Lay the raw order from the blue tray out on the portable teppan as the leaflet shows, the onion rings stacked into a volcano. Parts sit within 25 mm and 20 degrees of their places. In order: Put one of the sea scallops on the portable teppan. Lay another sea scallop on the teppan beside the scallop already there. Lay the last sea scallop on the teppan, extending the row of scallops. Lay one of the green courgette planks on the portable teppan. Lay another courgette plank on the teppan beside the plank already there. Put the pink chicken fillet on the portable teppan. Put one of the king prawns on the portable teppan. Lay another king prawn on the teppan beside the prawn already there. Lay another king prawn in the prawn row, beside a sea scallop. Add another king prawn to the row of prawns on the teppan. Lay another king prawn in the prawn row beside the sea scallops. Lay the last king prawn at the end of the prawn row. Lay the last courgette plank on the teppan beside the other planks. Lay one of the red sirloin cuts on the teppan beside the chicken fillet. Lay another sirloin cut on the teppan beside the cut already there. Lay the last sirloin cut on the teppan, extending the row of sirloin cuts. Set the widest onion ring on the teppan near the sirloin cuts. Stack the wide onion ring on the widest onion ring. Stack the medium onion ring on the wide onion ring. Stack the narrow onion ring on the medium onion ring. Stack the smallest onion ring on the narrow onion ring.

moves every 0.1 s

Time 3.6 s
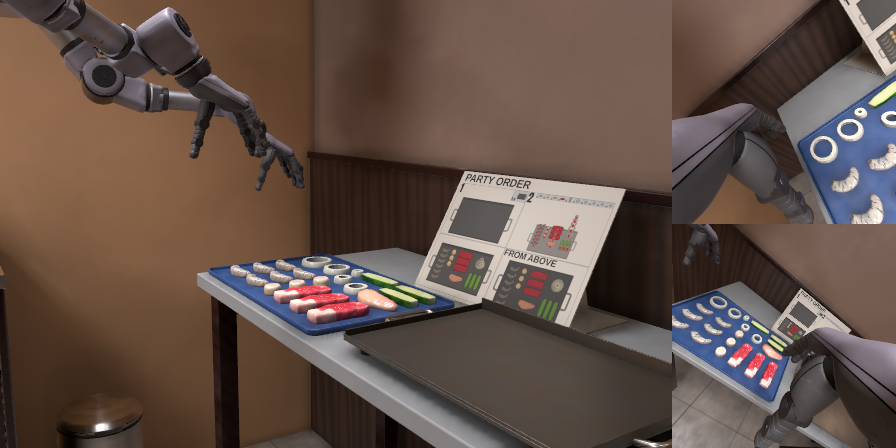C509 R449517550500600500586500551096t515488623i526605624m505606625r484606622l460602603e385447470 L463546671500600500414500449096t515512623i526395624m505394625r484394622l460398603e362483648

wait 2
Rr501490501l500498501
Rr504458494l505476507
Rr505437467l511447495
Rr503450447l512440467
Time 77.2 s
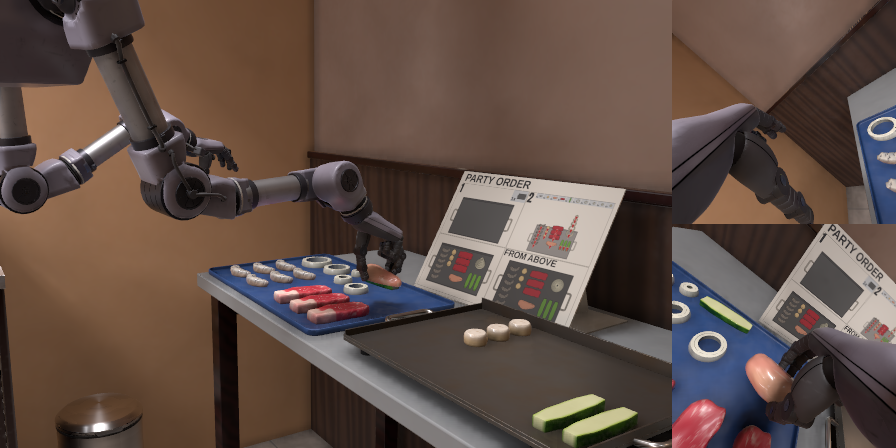C509 R521580577500600500587500550043t515517624i523576625m505574625r488542556l472540551e432531522 L426541658512588546449545427096t515512623i526395624m505394625r484394622l460398603e339538583

R513488455
R514493452
R515496450
R515498450
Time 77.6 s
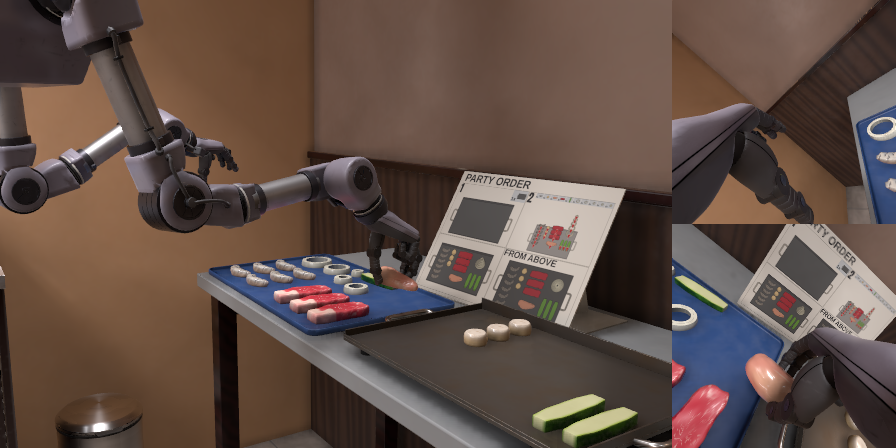C509 R527577556500600500587500550043t515517624i523576625m505574625r488542556l472540551e436534505 L426541658512588546449545427096t515512623i526395624m505394625r484394622l460398603e339538583

R515499451
R514499451
R514498450
R515498449
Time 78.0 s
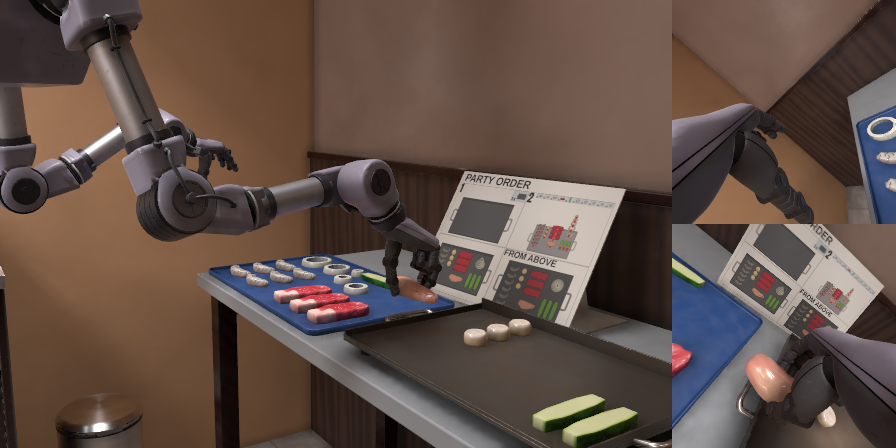C509 R533577535500600500587500550043t515517624i523576625m505574625r488542556l472540551e441533485 L426541658512588546449545427096t515512623i526395624m505394625r484394622l460398603e339538583

R515498449499499500500
R515498451
R515498450
R515499450
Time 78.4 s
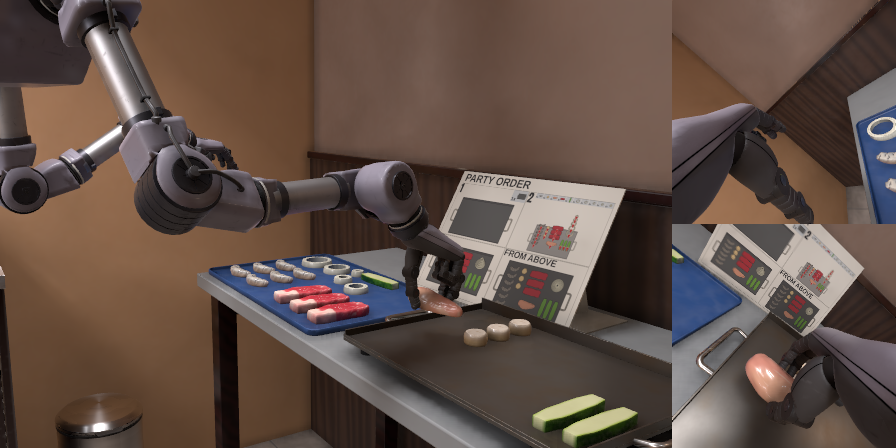C509 R539576514500600499586500551043t515517624i523576625m505574625r488542556l472540551e447525464 L426541658512588546449545427096t515512623i526395624m505394625r484394622l460398603e339538583

R514499450
R514499450
R514501451
R514504452
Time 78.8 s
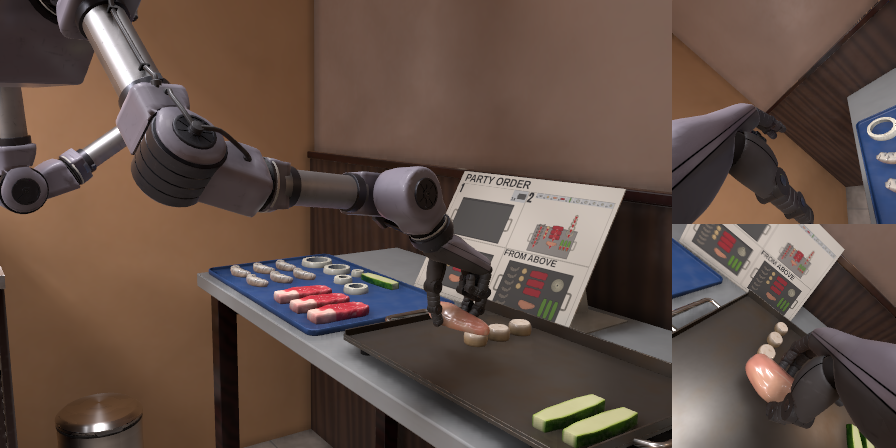C509 R545577492500600500586501551043t515517624i523576625m505574625r488542556l472540551e451513447 L426541658512588546449545427096t515512623i526395624m505394625r484394622l460398603e339538583

R514509455
R512513460
R508518472
R505521483
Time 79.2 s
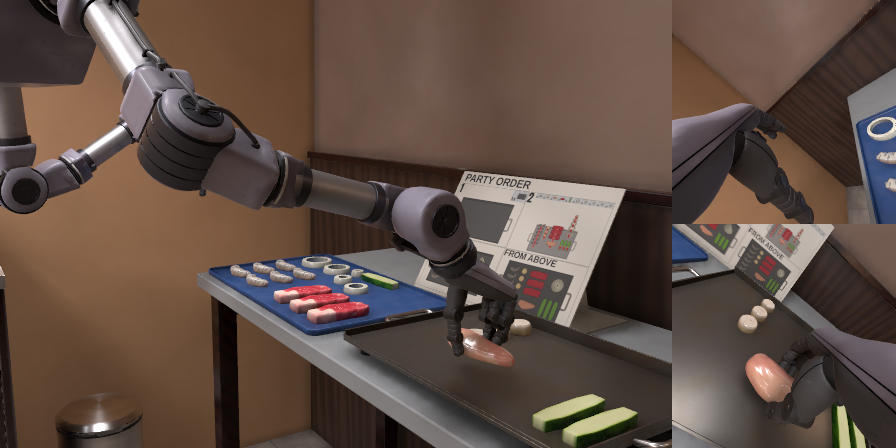C509 R549583477500600500586500551043t515517624i523576625m505574625r488542556l472540551e454508444 L426541658512588546449545427096t515512623i526395624m505394625r484394622l460398603e339538583

R502521493
R501517498
R500512500
R500508500t501513498i500494499m500494498
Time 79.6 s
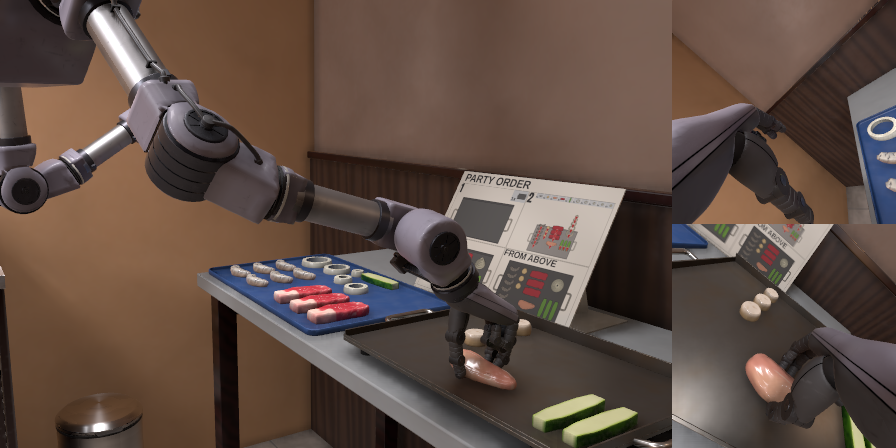C509 R549590476500600500586501551043t515517624i523576625m505574625r488542556l472540551e455512449 L426541658511588546449545427096t515512623i526395624m505394625r484394622l460398603e339539582

R500504500t500505500i500498500m500498500
R500502500t500499500i500501500m500501500
hold
R500498500i500501500m500501500
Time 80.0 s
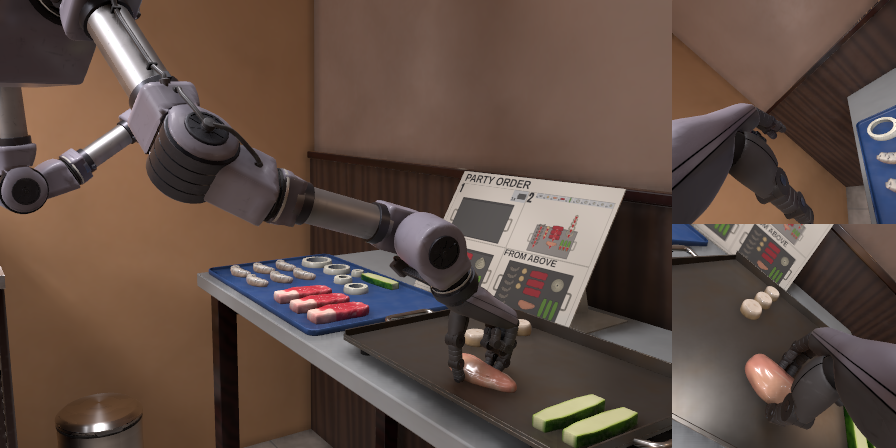C509 R549590476500600499586500551047t515515624i523578625m505576625r488542556l472540551e455512450 L426541658511588546449545427096t515512623i526395624m505394625r484394622l460398603e339538582

R500488500t500500499i500501500m500501500
R500477500t500498500i500503500m500503500
R500471499t500496500i500504500m500505500r500499503l500499502
R500473500501499500500r500499505l501498505
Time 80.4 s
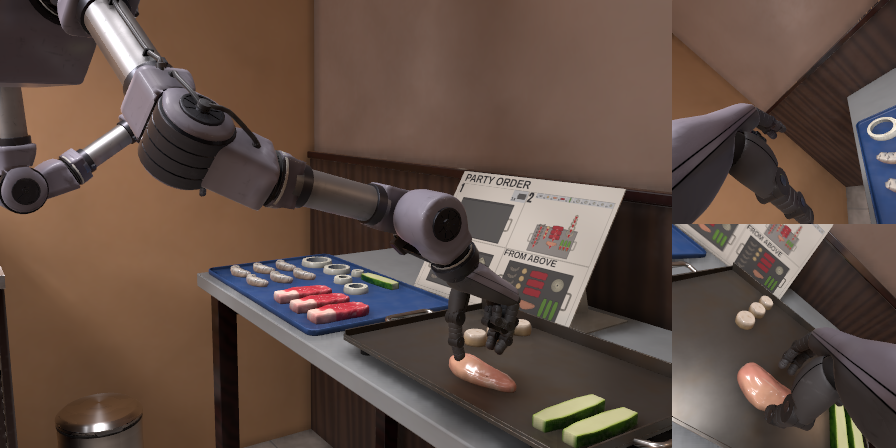C509 R549581476500600499586500551053t515512624i524581625m505580625r488542557l472540552e454507444 L426541658512588546449545427096t515512623i526395624m505394625r484394622l460398603e339538583

R500483501r500499505l501497506
Rm500501500r500499506l500498505
Rr500499505l500500504
Rr500499504
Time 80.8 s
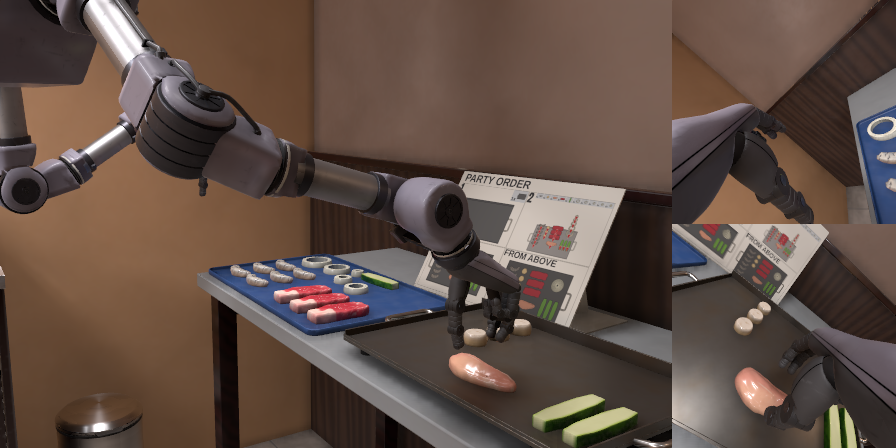C509 R549578476500600500586500551055t515511624i524582625m505582625r489540565l473538558e455504441 L426541658511588546449545427096t515512623i526395624m505394625r484394622l460398603e339539583

B500500501
B500504508
B500511520
B501519535
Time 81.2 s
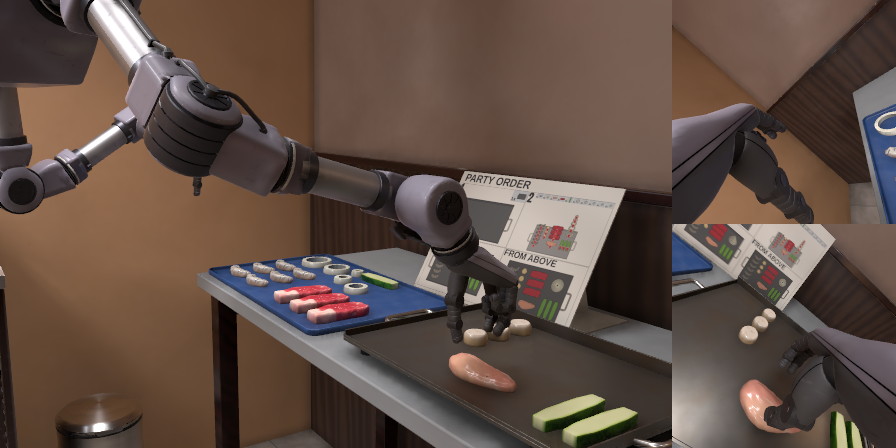C509 R550578485500600500584500555055t515511624i524582625m505582625r489540566l473538559e456504444 L419541662510588547452545425096t515512623i526395624m505394625r484394622l460398603e336538583

B501526549
B500532560
B499536567
B499539572
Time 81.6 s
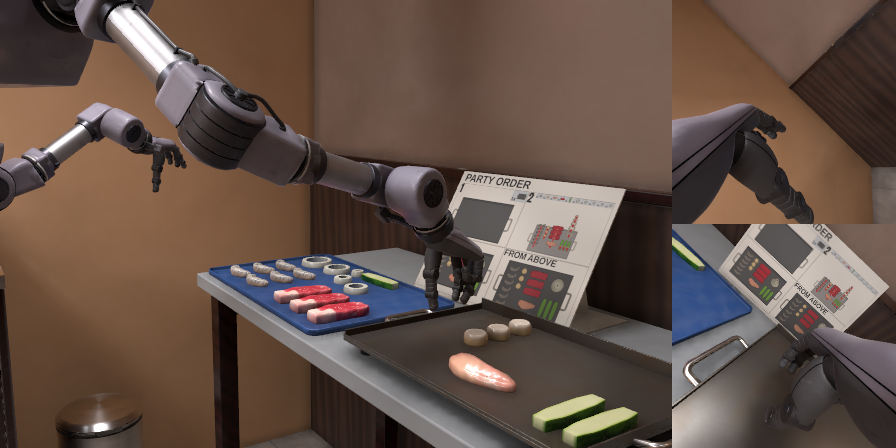C509 R545578529500600500573500569055t515511624i524582625m505582625r489540566l473538559e460504470 L385541680501588548466545417096t515512623i526395624m505394625r484394622l460398603e319538587

B500540575
B500540574
B500536566
R501499497 B500532560
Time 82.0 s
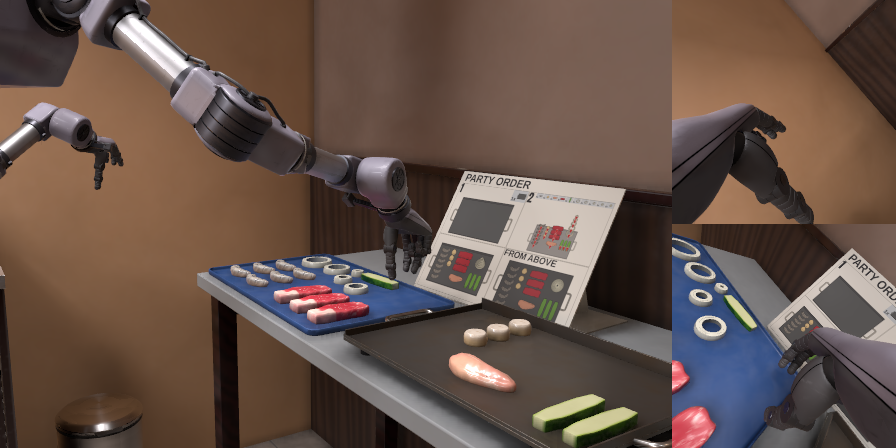C509 R530578579500600500557500582056t515511624i524582625m505582625r489540566l473538559e459504503 L342541692491588547484545412096t515512623i526395624m505394625r484394622l460398603e296538588

B500526549
B500519536
B500511522
hold
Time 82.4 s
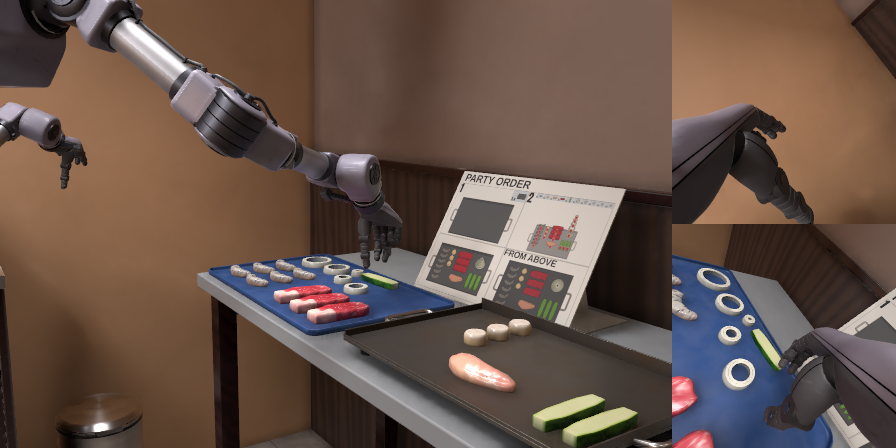C509 R519578599500600500548500587056t515511624i524582625m505582625r489540566l473538559e456504521 L321541695487588546493545411096t515512623i526395624m505394625r484394622l460398603e284538586

hold
hold
hold
hold
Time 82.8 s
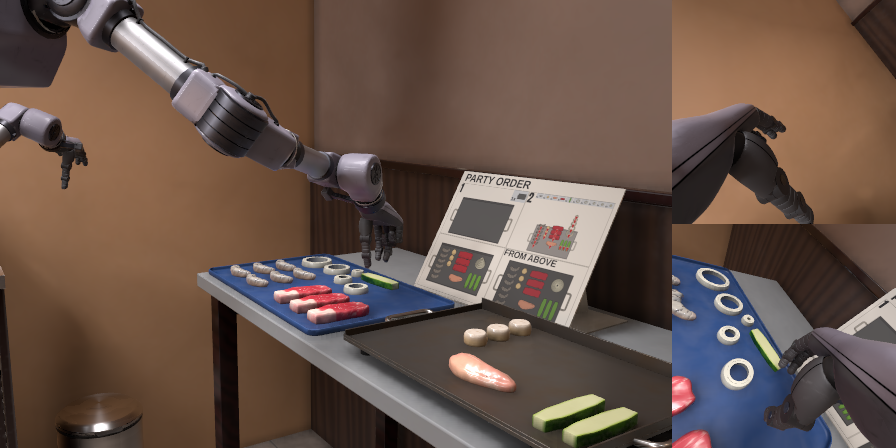C509 R520578599500600500549500587056t515511624i524582625m505582625r489540566l473538559e456504521 L322541694487588546493545411096t515512623i526395624m505394625r484394622l460398603e285538585

R488499504500503500500t500503500i500498500m500497500
R476499507500505500500t500505500i500495500m500495500
R463500510500507500500t500505500m500495500
R457500513500509500500t500505500i500495500m500495500
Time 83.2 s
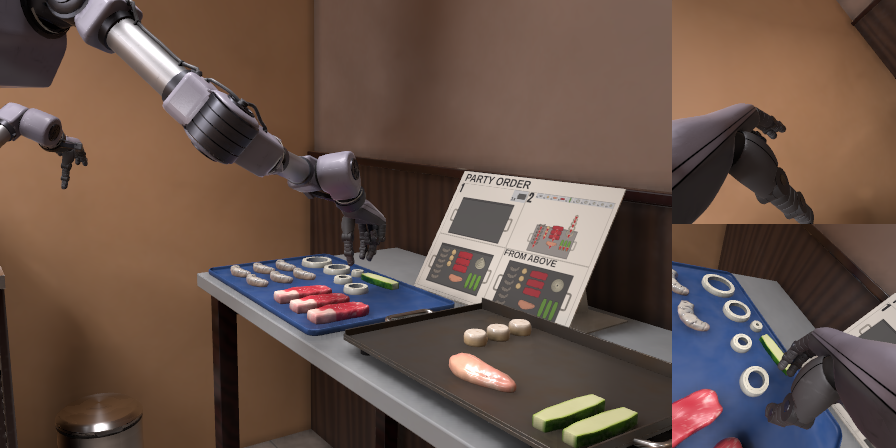C509 R509578602500600500556500583046t515516624i523577625m505577625r489540566l473538559e453506517 L323541694487588546493545411096t515512623i526395624m505394625r484394622l460398603e285538585

R451500515500511500500t500504500i500495500m500495500
R449500516500511500500t500504500
R450499515500511500500t500499500i500500501m500499500
R449496516500512500500t500505500i500498500m500497500
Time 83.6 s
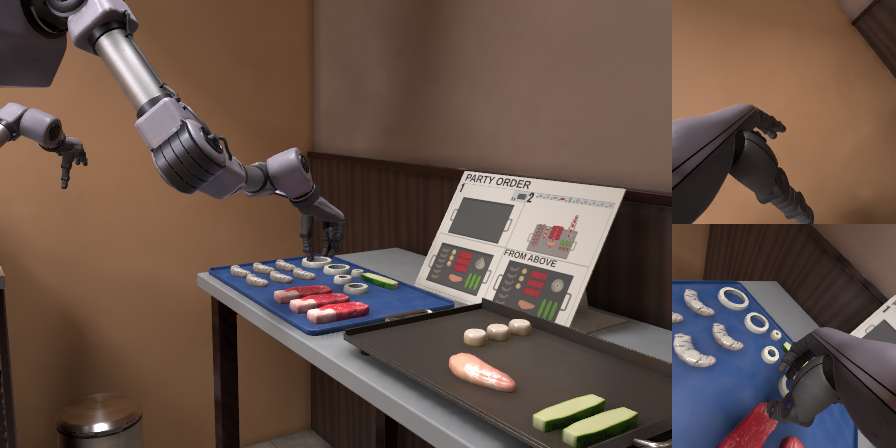C509 R487577609500600500569500572040t515519624i523574626m505573625r489540566l473538559e440518516 L322541694487588546493545411096t515512623i526395624m505394625r484394622l460398603e285539585

R450497516500512500500t500501500i500499500m500499500
R450499516500511501500t500502500i500497500
R449504516500512501500i500500499m500501500
R450510515500512500500i500501500
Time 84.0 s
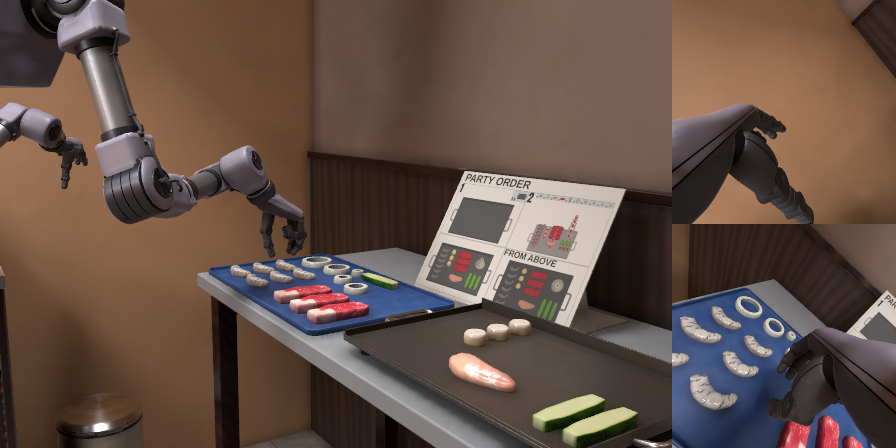C509 R466577616500600500581500559036t515521624i523572625m505572625r489540566l473538559e416533525 L322541694487588546493545411096t515512623i526395624m505394625r484394622l460398603e285539585

R456517513500512500500i500501500
R464523511500511500500
R478525507500508500500
R488525504500505500500
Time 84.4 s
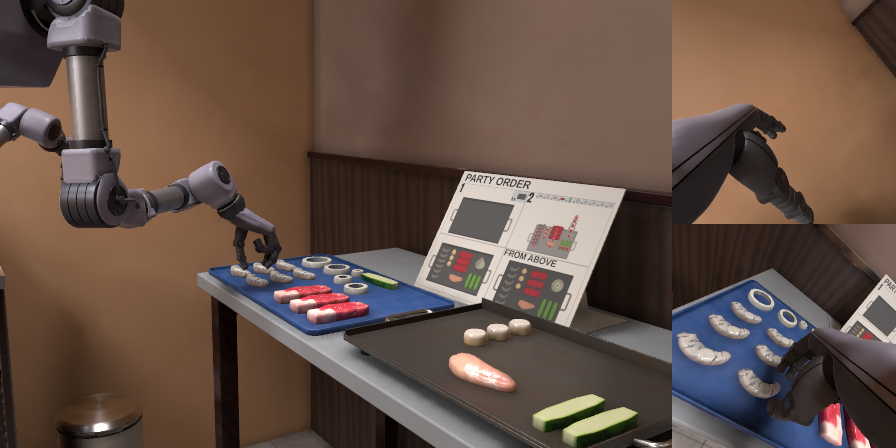C509 R453587620500600500588500547037t515521624i523573625m505572625r489540566l473538559e394538535 L322541695487588546493545411096t515512623i526395624m505394625r484394622l460398603e285538585

R496516501
hold
hold
hold
R497503507500499500500
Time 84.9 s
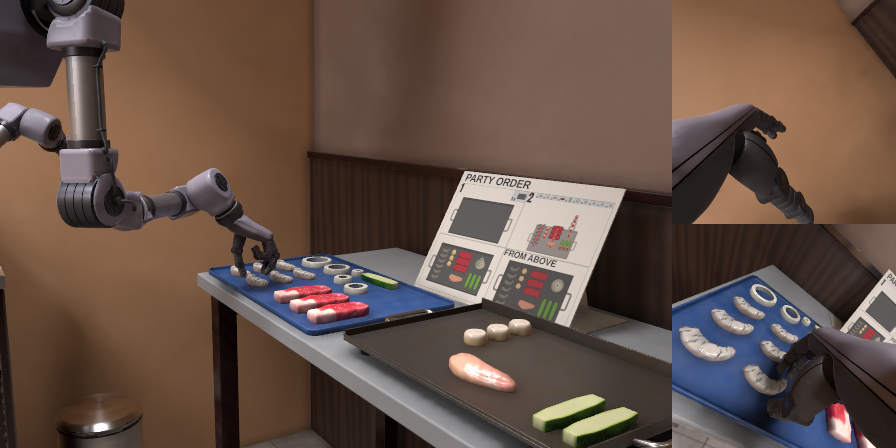C509 R452590620500600500589500546037t515521624i523573625m505572625r489540566l473538559e392538536 L322541694487588546493545411096t515512623i526395624m505394625r484394622l460398603e285538585

R494506514500498500500t500502500i500498500m500498500
R495511512500498500500t500505500i500495500m500495500
R498515504m500495500
R500513499t500504500i500495500m500495500
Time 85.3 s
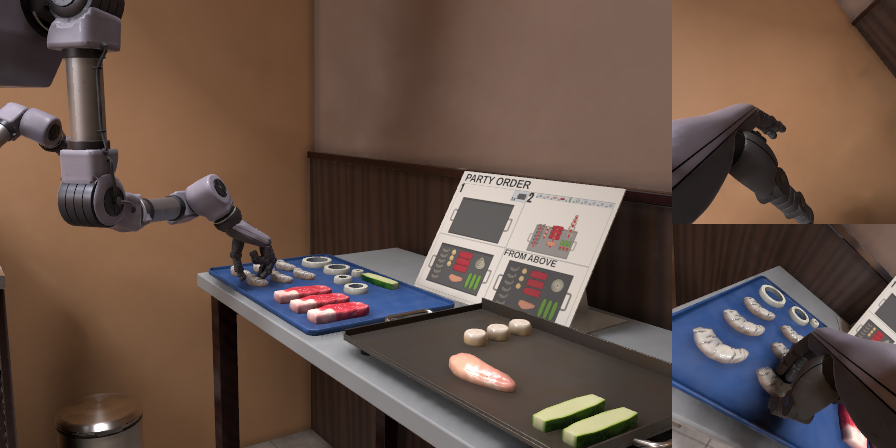C509 R450594624500600500588500548029t515525624i522569625m505568625r489540566l473538559e391538540 L322541695487588546493545411096t515512623i526395624m505394625r484394622l460398603e285539585

R500507500t500504500i500495500m500495500
Rt500504500i500495500m500495500
Rt500504500i500495500m500495500
Rt500501500i500499500m500499500
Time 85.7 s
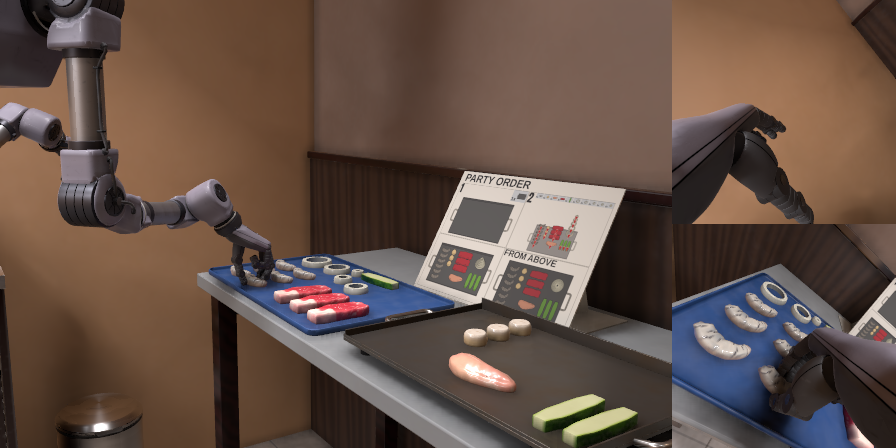C509 R450596624500600500588500548021t515527625i522564626m505563626r489540566l473538559e391538540 L322541694487588546493545411096t515512623i526395624m505394625r484394622l460398603e285538585

Rt500505499i500498499m500498499
Rt501508498i500497499m500497498r500500497l500500497
hold
R500497500t501508498i500496499m500496499r500500497
R500492500i500495499m500496499r500500497l500500498
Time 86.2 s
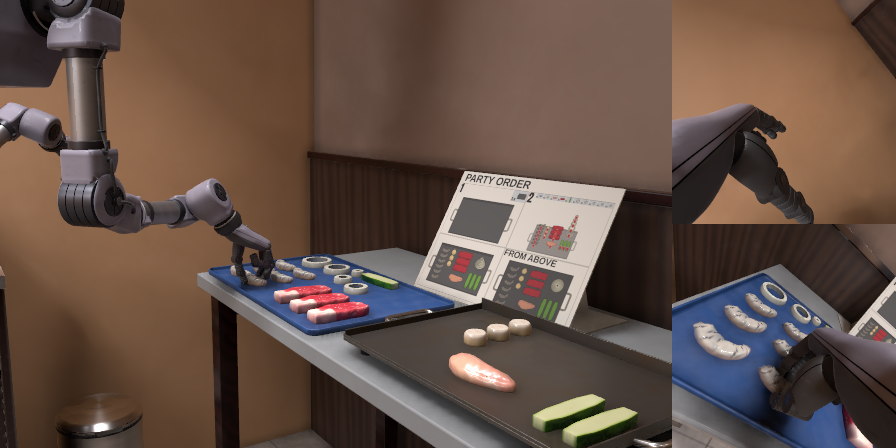C509 R450595624500600500588500548019t515529624i522563625m505563625r489540562l473538556e391538540 L322541694487588546493545411096t515512623i526395624m505394625r484394622l460398603e285539585

R500481500l500500498
R500471500r500500497l500500498
R500464500
R500463500r500501498l500501498
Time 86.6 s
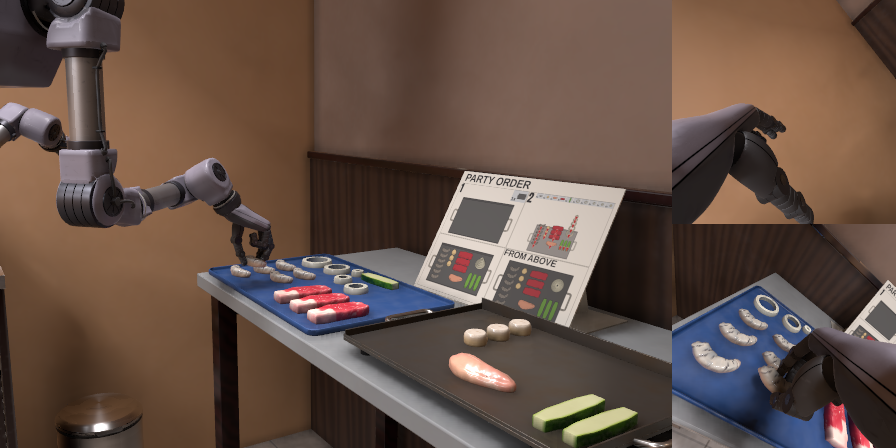C509 R450582624500600501588500548019t515529624i522563626m505562626r489540559l473538554e390538540 L322541694487588546493545411096t515512623i526395624m505394625r484394622l460398603e285538585

R500476500
R500491500
Rr500501499l500501499
hold
B500499499
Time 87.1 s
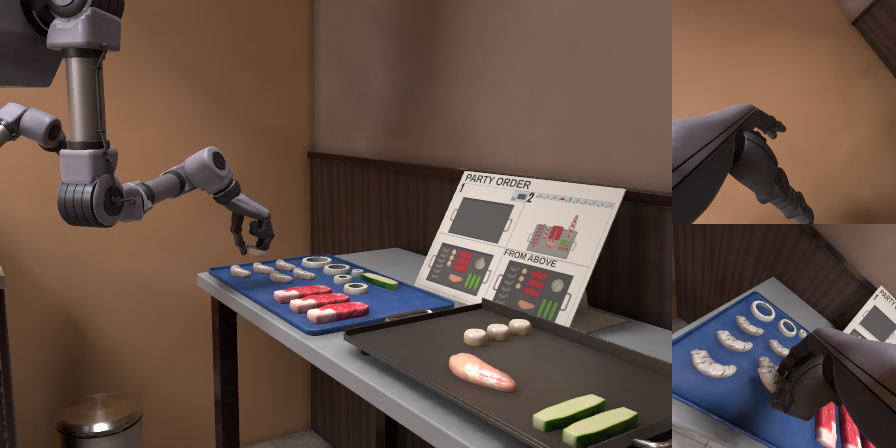C509 R450578624500600500588500548019t515529624i522563626m505562626r488542558l472540552e390538540 L322541694487588546493545411096t515512623i526395624m505394625r484394622l460398603e285538585

B499497492
B498492479
B497485464
B496480452
